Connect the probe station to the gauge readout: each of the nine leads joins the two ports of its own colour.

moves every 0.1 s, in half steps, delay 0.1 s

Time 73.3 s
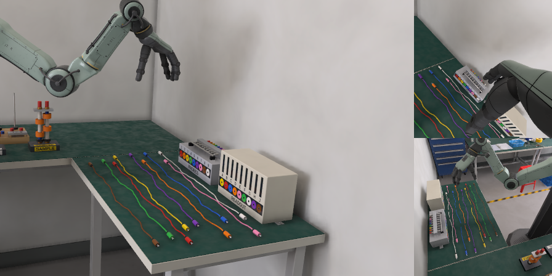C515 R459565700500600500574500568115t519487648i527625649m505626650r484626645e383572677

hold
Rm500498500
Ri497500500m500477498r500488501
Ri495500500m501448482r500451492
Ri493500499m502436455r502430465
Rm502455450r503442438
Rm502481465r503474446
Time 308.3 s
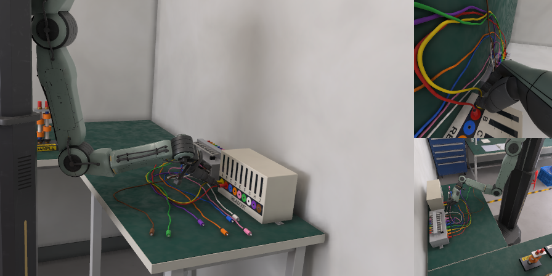C515 R517652676575559531454513588000t520544649i522567651m508552589r487549580e406626635

Rt500505499i501493498
R502502500t501517494i503480493m500500497r500500497
Rt503528488i506470487m500500496r500500496
Rt503531487i506467485
Rm500500496r500500497
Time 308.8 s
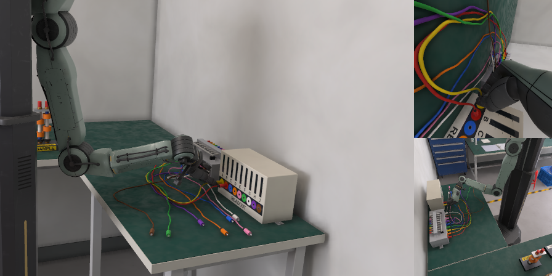C515 R517652676575559531454513588000t519546649i522564651m508552586r487549577e406626635

Rt504531487m500500496r500500497
R500500500m500500496r500500497
Rm500500496r500501497
R504500503m500500496r500501497
R507500505
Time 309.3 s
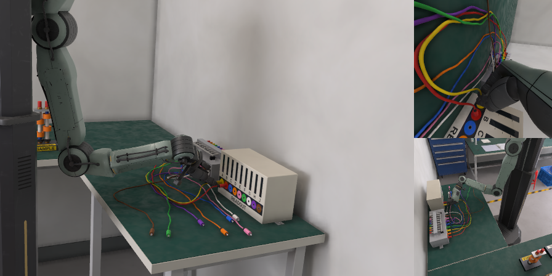C515 R517652676575559531454512588000t520545649i523563651m508553580r487549572e406626635

R511500506m500501497r500501497
R513500508
R517500509
R521500510m500501499r500501498
R523500510
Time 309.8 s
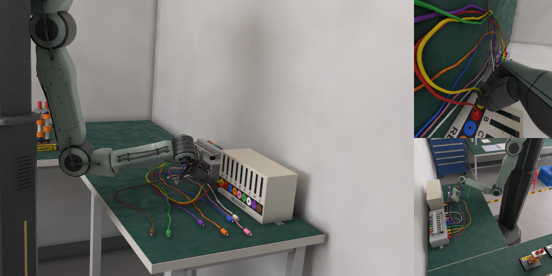C515 R517652677574559531454512588000t520545649i523563651m508554576r486551569e407626635

R524500512
R524500512
hold
R517498507
R510498504
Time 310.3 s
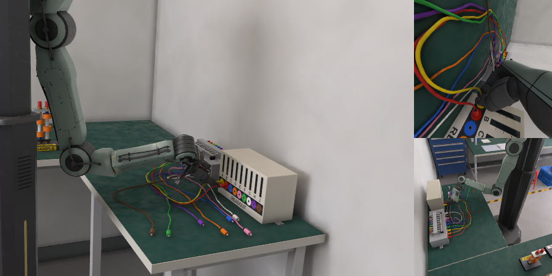C515 R518652677574560531454512588000t522545649i523563651m508554576r486551567e408626636

R502498500
R496498497
R496498497
R494498497t502529488i504472487
Rt503525490i504475489
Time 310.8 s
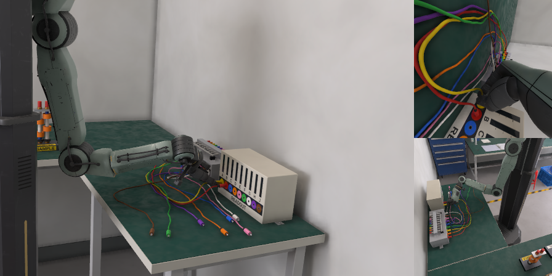C515 R517652676575559531454513588000t520546649i523562650m508554576r486551567e406626636

Rt502520492i503480491r500501500
Rt502523491i503477490
Rt503526489i505474488
R496498501t504530487i506469485
hold
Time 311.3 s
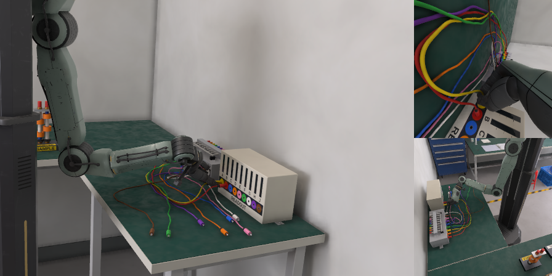C515 R517653676575559530454513588000t518547648i524560650m508554576r486552567e406626635

R497496504i505472486
R501496504i505472486
R503492507t504531487i505473486
R507492507
R511494508
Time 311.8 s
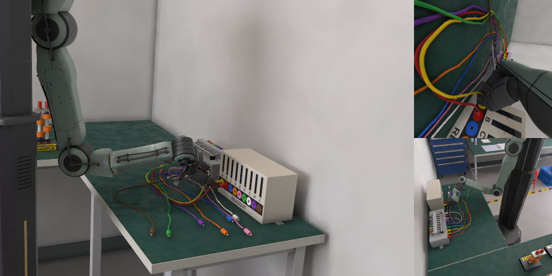C515 R517653676575559530454512588000t519547648i524558649m508554576r486552567e406626635

R512494510i505472485
R516492511
R518492513t504532486
R522494514
R526492515
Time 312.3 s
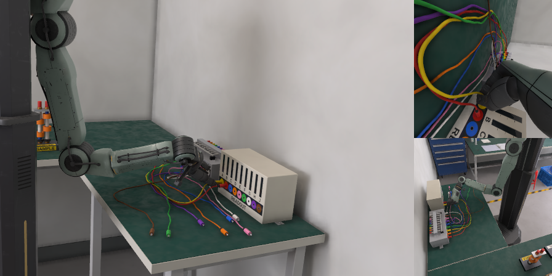C515 R517653677574560530454512588000t519547649i524556648m508554576r486552567e407626635

R528492517
R532494518
R533492518
R533492518
hold
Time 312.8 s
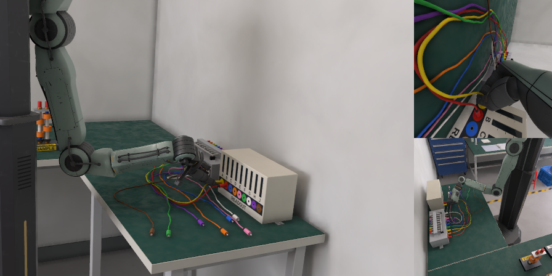C515 R517653677574560530454512588000t520547649i524556648m508554576r486552567e408626636

R524492512t503533486
R513492508
R504492503
R496492499
R494490499
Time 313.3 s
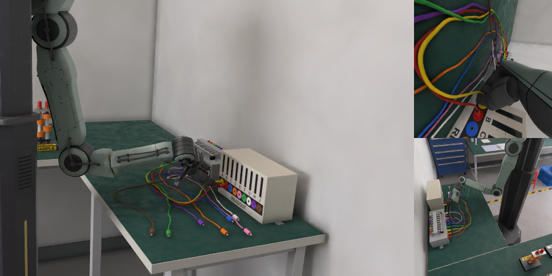C515 R517653677575559530455512588000t520547649i524556649m508554576r486552567e407626636

R494490499
hold
R496492501
hold
hold
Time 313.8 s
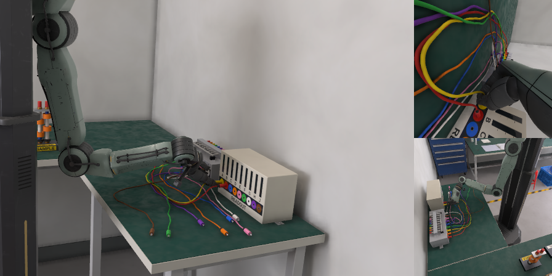C515 R517653676575559530454512588000t518547649i524556648m508554576r486552567e406626636

R496490501t504530487i504477488m500499501r500499501
R496488501t503515494i501493496m500499506r500498505
R494484499t502497498i497515502m500498512r500498508
R489478496t502491500i497520502m500500509r500497511
R475464490t500488501i497521502m500500507
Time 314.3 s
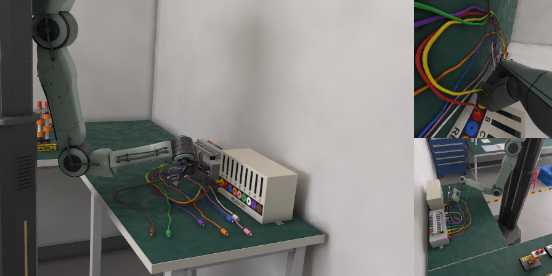C515 R516653676574559530454512588000t520546648i523561649m508552585r487550574e406626635

R468458476502502498500t499491501i498514500
R484468449504510499500t500497500i500503500
R508478420506520501500i500498500m500500501
R532488398510528502500t500501500
R545496388512532500500
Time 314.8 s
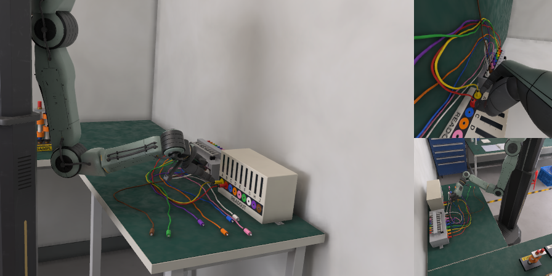C515 R514644662578558525463509593009t520536649i521577650m508553589r487548580e401627634

R550500385513532498500
R552500387511532498500
R548506397511532498500
R540514409509528495500
R527528436505520497500
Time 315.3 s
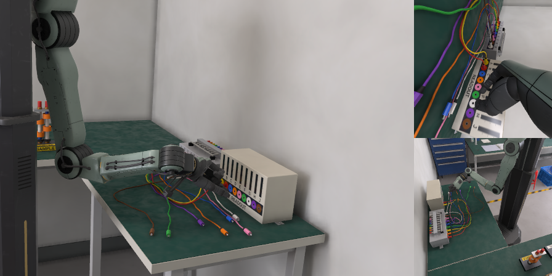C515 R527644631584554508492497600008t519537649i521576650m508553589r487548580e406626628

R519540459502514498500
R512540480
R503532492500504500500
R500518498
hold
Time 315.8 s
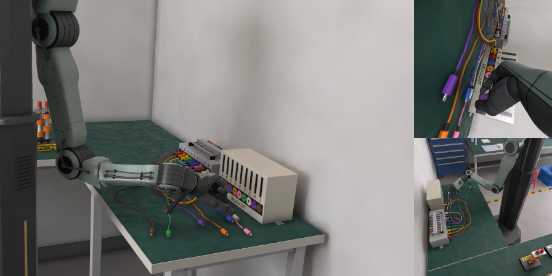C515 R531653622585553502500495600008t519537649i521576650m508553589r487548580e408626627

hold
R500508500t500498500i500502500
R500516500t500495500i499505500
R500518502t500493500i499507500
R500518502
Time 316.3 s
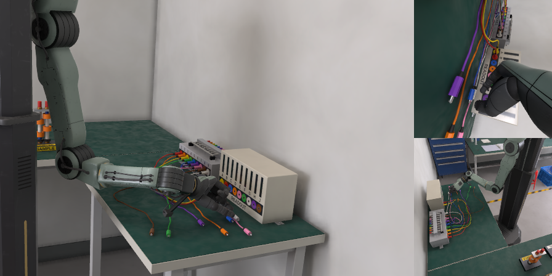C515 R531656622585553502501495600013t519534649i520579650m508553590r487548580e407626627

R500520500
R498522500
R500520500
R500514500
R500506500
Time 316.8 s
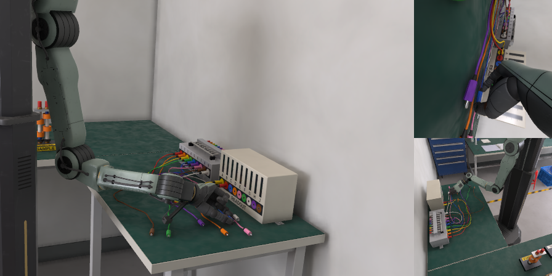C515 R531661623585553502501495600019t519530649i520582650m508553590r487548580e407626627

R500506500
Rt501499500
Ri500501500
Rt501503500i500499500
Rt501505500i501496500
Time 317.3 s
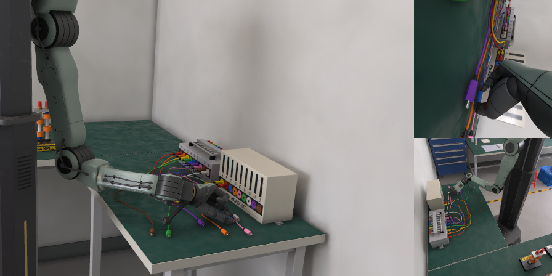C515 R531661622585553502501495600019t519530649i520583650m508553590r487548580e407626627

hold
Rt501505500i501495500
Ri501494500
hold
Rt501504499i501494499m500500499r500500499
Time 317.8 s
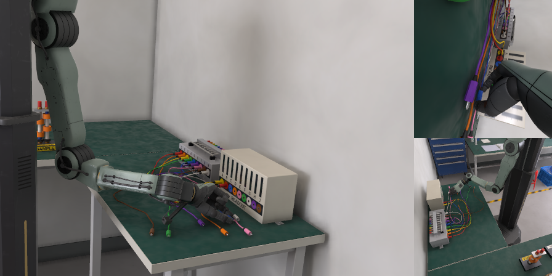C515 R530661623585553502500495600013t519535649i520581651m508553589r487548580e407626627

Rt501509498i502490498m500500496r500500497
Rt501510497i502488497r500500496
R498504498t501509498m500500496r500500496
R495502495m500500496r500500496
R486502489m500500496r500500497
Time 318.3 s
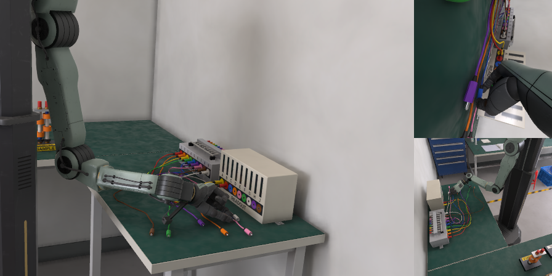C515 R530661623585553503500495600004t520543647i520578650m508553585r487548575e407626627

R482502489m500500496r500501497
R485502491m500500496r500501497
Rt500502499i501493498m500500496r500501497
R498502500t500502500i501494499m500500497r500501497
Rt500500501i501496499m500501497r500501498
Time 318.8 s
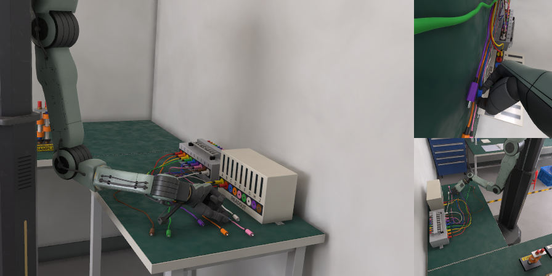C515 R528661621585553502501495600001t520544647i521574649m508553578r487549570e405626627

Rm500501499r500502499
Rt500499500i500497500m500500501r500501501
Ri500498500m500499503r500500502
Rt500498500i500499500m500500502r500499503
R500500500t500495501i500501500m500499505r500499504
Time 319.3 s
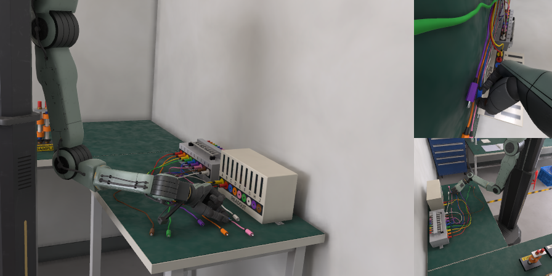C515 R527661621585553502501495600002t520543648i521574650m508553578r487551570e405626627

R500496500t500490501i499506500m500499506r500499506
R500488500t500488501i499508500m500500504r500498508
R500480500i499507500m500500503r500499506
R500474502500510500500m500500503
R499474506500522500500
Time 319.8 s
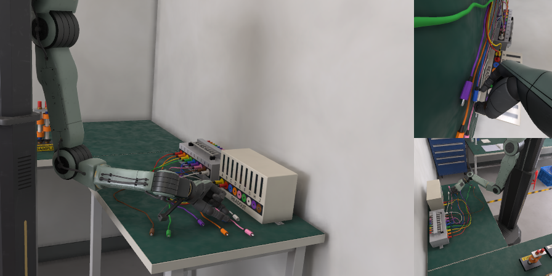C515 R528657621585553501502495600018t520530649i520582650m508552585r487548579e405626627

R498484510500532500500m499500503
R500492510498542498500m499500503
R500496510498548498500
R500496510500548500500
R500496510500542498500
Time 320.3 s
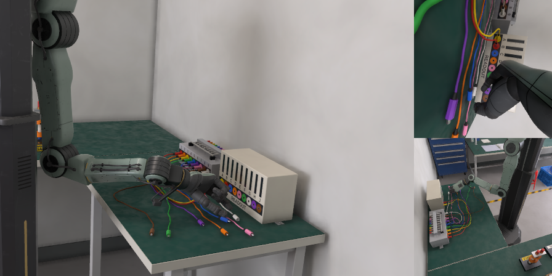C515 R527654622579554471537496593019t520529649i520583650m508552589r487549580e393628634

R501496508498536498500
R503496507498530498500
R503496507500526498500
R501500504500520500500
R499500504500514500500
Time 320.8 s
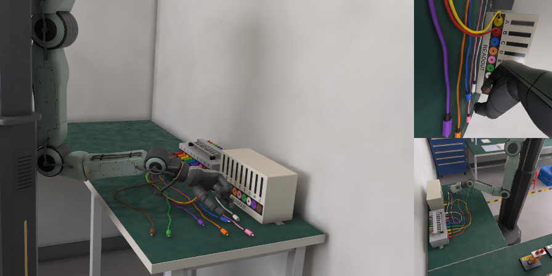C515 R528653623567553448564495577019t520529649i520584650m508552589r487549580e387628636

R500498502
hold
hold
R494510497500496500500t500502500
R489518494500492500500t500505500i500497500
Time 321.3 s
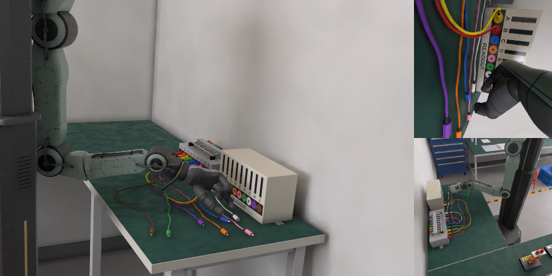C515 R527653623565553445567495575019t520529649i520584650m508552589r487549580e387628636

R491518494t500505500i500496500
R496516497500498500500t500505500
R500520500t500504500i501496500
R500524500i501496500
R500522500i500496500
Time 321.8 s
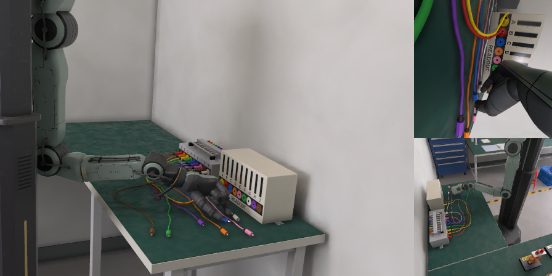C515 R526659622567553448564495577010t520536649i521579650m508552589r487549580e385628636

R500514500i500499500
R500508502t500507498i500494498m500500499r500500498
Rt499501500i500498500m500501501r500499500
R498506500t500504499i501495499m500501500r500500499
Rt501509497i502489497m500500497r500500497
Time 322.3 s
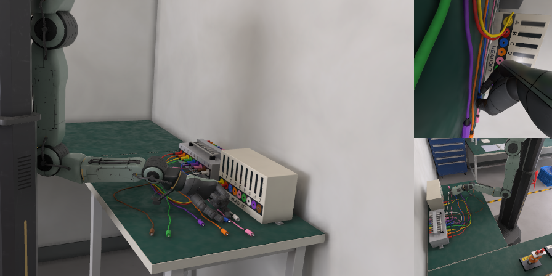C515 R526661623567553448564495577005t519540648i521576650m508552589r487548579e385628636

Rt502516495i503483495
Rm500500496r500500496
Rm500500496r500500497
Rt501507498i502487496m500500496r500500497
Rm500500496r500501497
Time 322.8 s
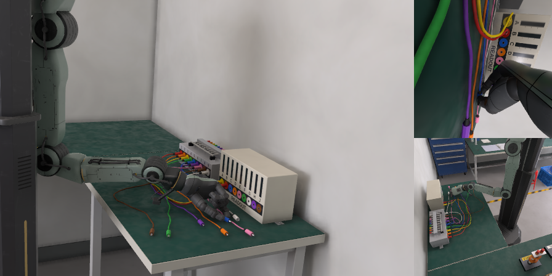C515 R526661623567553448564495577000t520548646i521573649m508553584r487549574e385628636

R498504500t501508498i502486496m500500496r500501497
R498488500m500500496r500501497
R498466500m500500497r500501497
R503446507502502500500t501510497i502487496m500501497
R507434519504504499500t501511496i502487496r500501498
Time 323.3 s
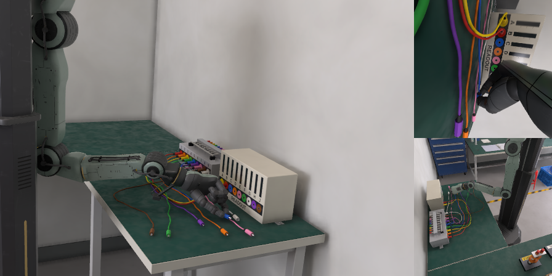C515 R526656623567553448564495577000t520546647i522570649m508553578r486550569e385628636

R512422537507508497500r500502499
R518412552509510495500t501512496
R522404561511512494500
R524400563514512492500
R522406563514512492500
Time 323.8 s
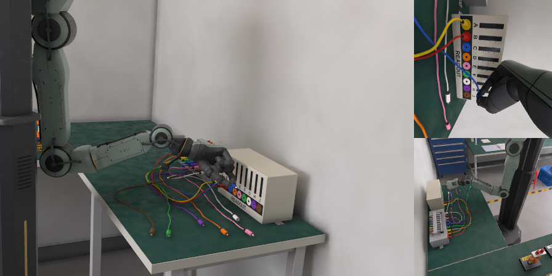C515 R530632635564555446570486570000t520546647i522570649m508554576r486552568e391628636

R522420561512512492500
R522440561509510493500
R522464559509508493500
R520486550507508495500
R516502537505506497500
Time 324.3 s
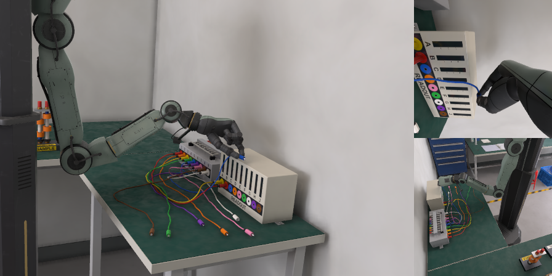C515 R536616652562556445576475560000t520546647i522570649m508554576r486552568e404627640

R510512522505502497500
R506518511
R503514505
hold
hold
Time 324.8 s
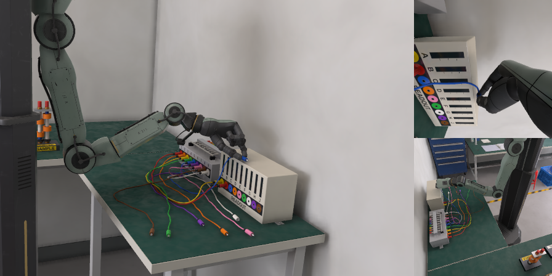C515 R539619656562557446577472558000t520546647i522570649m508554576r486552568e406626642

hold
R500506500t502508498i502490497
R502512500t501506499i501493498
R504514503t501504499i501495499
R504514503t501503499i500497499
R502514502t502502499m500500501r500499501
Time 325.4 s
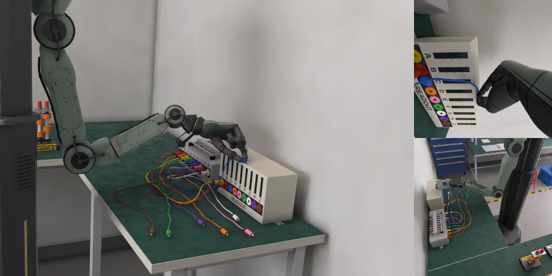C515 R539621657562556446576472558000t518546648i522570650m508554576r486552568e406626642

R502516502i500497499m500500502
Rt503501500i500497499m500500503r500499502
R502510500t503500500i500496499m500499503r500499503
Ri500496499m500499503
Ri500497499r500499502
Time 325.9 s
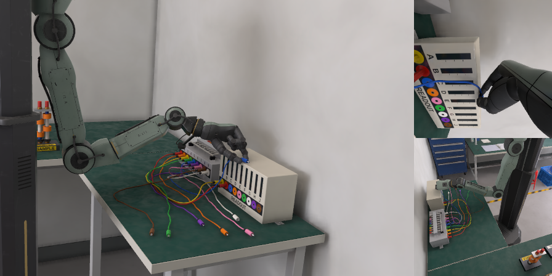C515 R539622657562556446576472558000t518544648i521572650m508553579r487551571e406626642

Rt503504499i501494498m500500502r500499502
R498498498t503514496i502485495
R496490497t504525490i504475490m500501500r500500499
R493484495t504527489i505474489m500501497r500501497
R485480491t502519493i503481493
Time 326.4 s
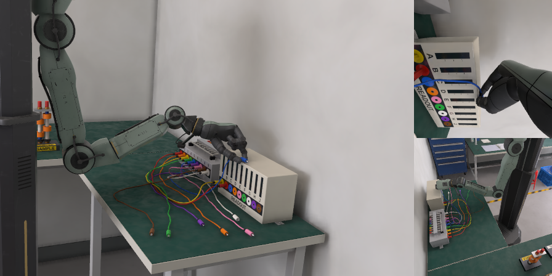C515 R539621657562557446576472558000t520545648i521571649m508553581r487550572e406626642

R472484487500490502500t502512496i502488496m500500497r500501497
R462488485498480502500m500500497r500501497
R460494485498474500500t502514495i502486495
R462500487500470500500t502517494i503483494
R464504488500468502500t503521492i504480492
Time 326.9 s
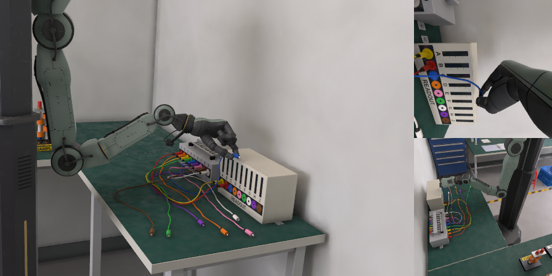C515 R530618654570557456566474570000t520545648i521571649m508554576r487551567e398628638

R469508491500468502500t503524491i504477491
R473514493500468502500t503526489i504474489
R476516496498468502500t504529487i505471487
R482520499498466502500
R487530502500462502500i501471486
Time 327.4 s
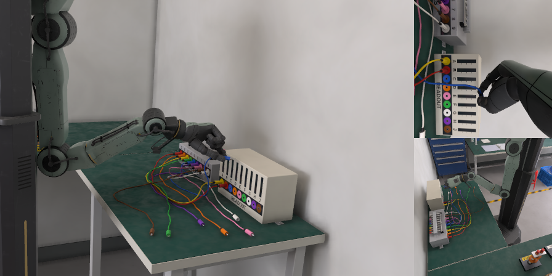C515 R523621653579557478542475588000t517547647i524570650m508554576r487551567e389628636

R493538505500460502500t509528488i505471487
R497546508498454502500
R496554510498448502500
R496556511498446502500
R498554512498446502500
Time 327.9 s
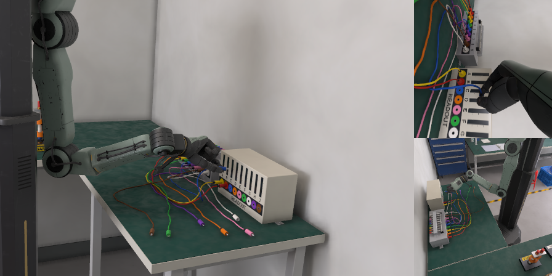C515 R520633656581557513501477597000t519546648i521570649m508554576r487551567e395628635

R500552510498450502500
R503550509498456502500
R510548510498464502500
R520546512498472502500
R523538510498482502500
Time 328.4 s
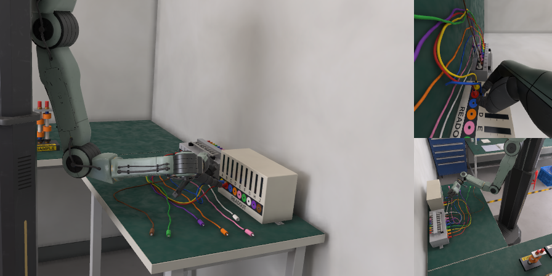C515 R521647660570557543461479590000t520545648i521570649m508554576r487551567e412625630

R519528507500490502500
R509514506t504528488i505473488m500501499
R502504502t504521492i504480492r500501499
R500500500498500500500t503513496i502487496m500501498
Rt503512496i501488496m500500499
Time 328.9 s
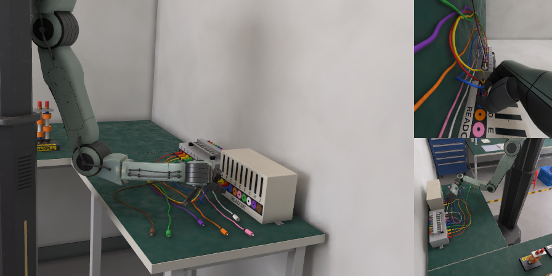C515 R525652662566557548455479587000t521545648i523571650m508555575r486552567e420623628

Rt502513496i501487496
R504500501m500500501r500500501
R506500501
R508498501
R508498501
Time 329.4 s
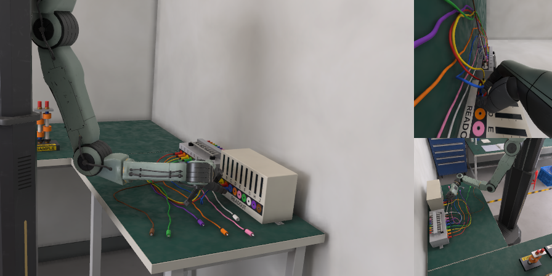C515 R526652662566558548455479587000t521545648i522571650m508555575r486552567e421622628

R506500503
R507502505t501514495i502486495
Rt502518493i503482493
Rt502521491i504479491
R504500501t502525490i504476490
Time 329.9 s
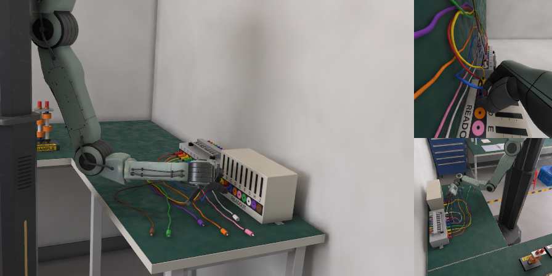C515 R527652663566558548455479587000t521545648i522571650m508555575r486552567e422622628

Rt503528488i504473488
Rt503530486i504470486
R508500501
R511502504
R515500505
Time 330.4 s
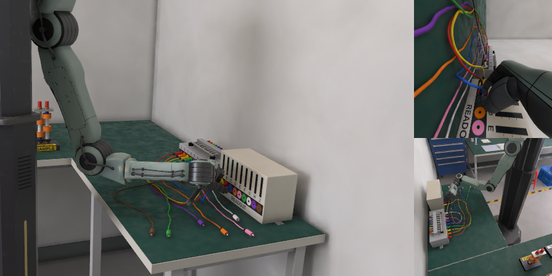C515 R527652663566558548455479587000t521546647i522570649m508555575r486552567e422622628

R517500505
R517500505
R518500503
R520500503
R522500504
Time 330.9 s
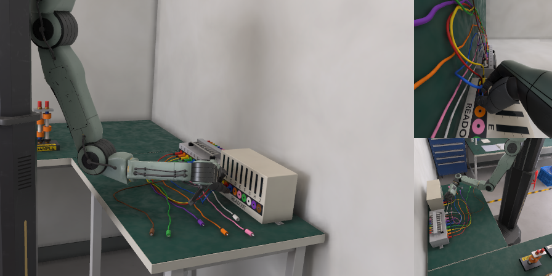C515 R528652663566558548455479587000t522546647i523571650m508555575r486552567e424621628

R525500506
R527500507
R527500507
hold
R519500505
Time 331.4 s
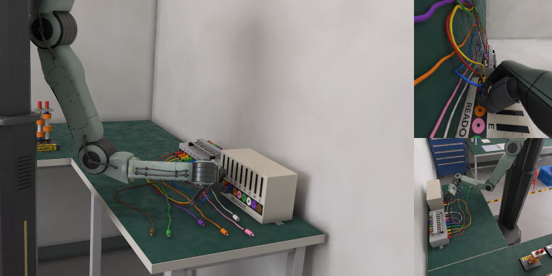C515 R529652663565558549454479586000t523547647i523572650m508555575r486552567e425620628

R510500504
R502500502
R496500501
R494500501
R494500501t502527488i505470487
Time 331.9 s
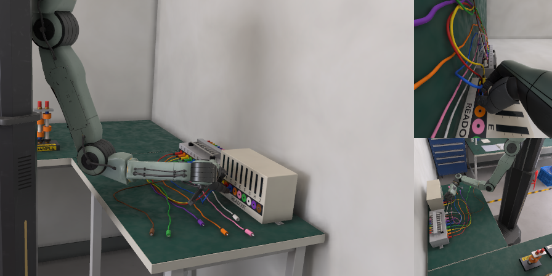C515 R528652663566558548455479587000t522547647i522571650m508555575r486552567e423621628

Ri505471487
Rt503529487i506469486
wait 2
R496498499t502518493i504481493
R496496499t500503499i500497499
R494492499t500499500i500501500
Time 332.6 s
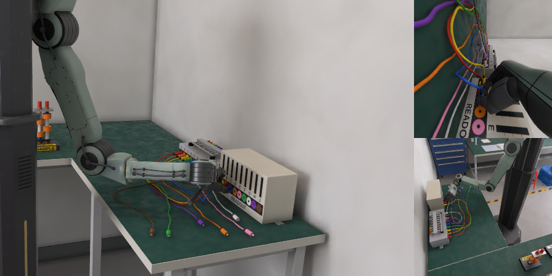C515 R528652663566558548455479587000t521546647i522571650m508555575r486552567e423622628

R489488496
R477476490i500501500
R468468482500502500500t500500499
R472468475498516500500t500497500i500502500m500500502r500499502
R483472471498532498500t499495501m500499504r500498506
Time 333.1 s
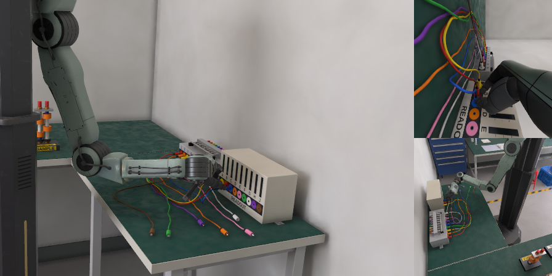C515 R524647661567558547456480587000t521545647i521573650m508555575r486552567e419623628

R497484471497544495500t499495501m500498509r500499506
R509494473497552495500t499496501i499500500m500499505r500499506
R515500474494556497500m500499507r500499506
R517502472494558497500m500500506r500498505
R517502472494558497500r500498504
